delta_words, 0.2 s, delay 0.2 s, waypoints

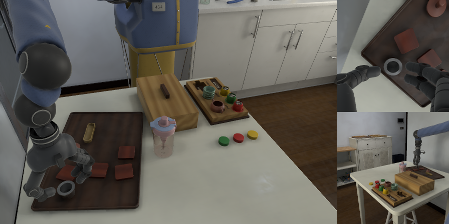R -261 583 400, 0 100 0, 72 0 70, 52, tips 0 -38 161, 15 37 163, -15 37 163. Camera 636, 2 62 78, 100 -3 0

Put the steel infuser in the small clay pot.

R left 1 down 12 tipaway 0 close 8t500505498i500496497m500496497
